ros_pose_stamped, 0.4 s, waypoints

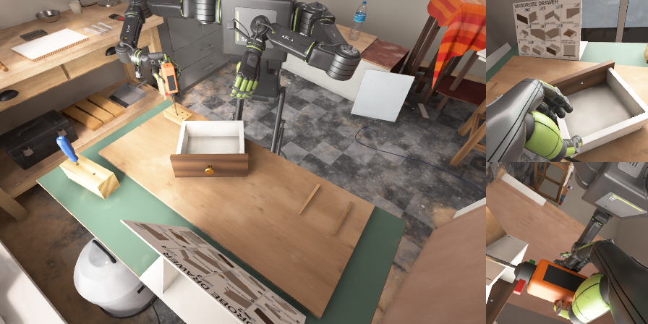R 344 -281 1042, 70 68 -22, -68 73 7, 36, tips 12 20 124, 24 70 125, 8 72 125, -10 43 56, -22 42 51. L 379 -15 1059, 11 -40 -91, -97 -25 -1, 36, tips 15 -21 124, 21 -73 126, 4 -72 125, -12 -73 122, -28 -75 109. Base. Camera 1182 199 1594, -65 -14 -74, -23 97 1
right_pose: {position: {x: 0.3441, y: -0.2808, z: 1.0424}, orientation: {x: -0.267, y: 0.735, z: 0.254, w: 0.569}}
right_gripper: {position: 0.0356}
right_thumb: {thumb_x: 0.0121, thumb_y: 0.0204, thumb_z: 0.1241}
right_index: {index_x: 0.0245, index_y: 0.0704, index_z: 0.1251}
right_middle: {middle_x: 0.0078, middle_y: 0.0716, middle_z: 0.1250}
right_ring: {ring_x: -0.0105, ring_y: 0.0431, ring_z: 0.0558}
right_little: {little_x: -0.0220, little_y: 0.0420, little_z: 0.0507}
left_pose: {position: {x: 0.3789, y: -0.0150, z: 1.0586}, orientation: {x: 0.773, y: -0.598, z: 0.171, w: 0.126}}
left_gripper: {position: 0.0363}
left_thumb: {thumb_x: 0.0152, thumb_y: -0.0212, thumb_z: 0.1243}
left_index: {index_x: 0.0207, index_y: -0.0728, index_z: 0.1255}
left_middle: {middle_x: 0.0039, middle_y: -0.0723, middle_z: 0.1252}
left_ring: {ring_x: -0.0122, ring_y: -0.0729, ring_z: 0.1217}
left_little: {little_x: -0.0276, little_y: -0.0750, little_z: 0.1089}
base: {forward: 0.0000, left: 0.0000, turn_left: 0.000}

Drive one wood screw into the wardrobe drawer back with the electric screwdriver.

right_pose: {position: {x: 0.3433, y: -0.2821, z: 1.0410}, orientation: {x: -0.263, y: 0.737, z: 0.259, w: 0.566}}
right_gripper: {position: 0.0205}
right_thumb: {thumb_x: 0.0169, thumb_y: 0.0593, thumb_z: 0.1102}
right_index: {index_x: 0.0215, index_y: 0.0505, index_z: 0.1191}
right_middle: {middle_x: 0.0056, middle_y: 0.0539, middle_z: 0.1189}
right_ring: {ring_x: -0.0102, ring_y: 0.0428, ring_z: 0.0557}
right_little: {little_x: -0.0215, little_y: 0.0416, little_z: 0.0509}
left_pose: {position: {x: 0.3790, y: -0.0149, z: 1.0586}, orientation: {x: 0.773, y: -0.598, z: 0.172, w: 0.126}}
left_thumb: {thumb_x: 0.0150, thumb_y: -0.0202, thumb_z: 0.1241}
left_index: {index_x: 0.0207, index_y: -0.0734, index_z: 0.1254}
left_middle: {middle_x: 0.0039, middle_y: -0.0722, middle_z: 0.1252}
left_ring: {ring_x: -0.0122, ring_y: -0.0731, ring_z: 0.1217}
left_little: {little_x: -0.0277, little_y: -0.0750, little_z: 0.1089}
